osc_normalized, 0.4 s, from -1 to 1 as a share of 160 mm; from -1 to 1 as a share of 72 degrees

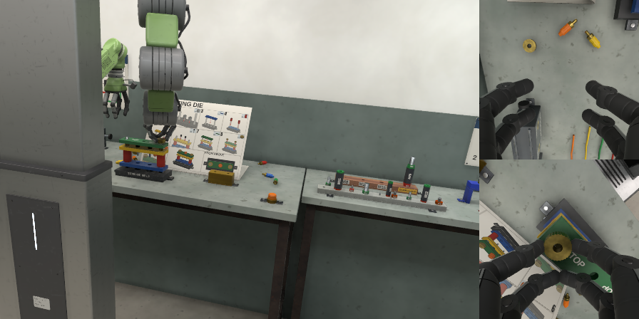R 392 -56 152, 0 0 -100, -73 68 0, 24, tips 18 -21 146, 18 19 146, -18 6 142, -18 -6 142. L 546 202 186, 0 0 -100, -100 1 0, 56, tips 18 36 146, 18 -36 146, -18 -36 146, -18 35 146. Base. Camera -844 -605 499, 94 18 -30, 22 -97 7

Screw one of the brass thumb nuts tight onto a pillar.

[0.028, -0.090, -0.001, -0.001, -0.003, -0.683, 0.85, 0.000, 0.000, 0.000, 0.000, 0.000, 0.000, 0.000, 0.000, 0.000, 0.000, 0.000, 0.000, 0.000, 0.000, 0.000, 0.000, 0.000, 0.000, 0.11, 0.000, 0.000, 0.000, 0.000, 0.000, 0.000, 0.000, 0.000, 0.000, 0.000, 0.000, 0.000, 0.000, 0.000, 0.000]
